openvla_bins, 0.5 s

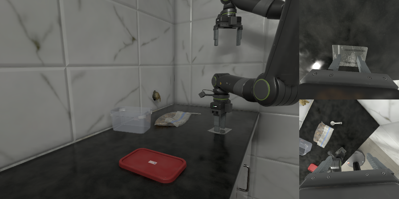R 385 -280 908, 3 98 17, 98 -6 18, 110. L 316 126 824, 3 98 17, 69 -14 71, 50. Camera 290, -3 -98 -17

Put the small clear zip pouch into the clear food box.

128 128 128 128 128 128 255 128 133 129 128 128 128 107
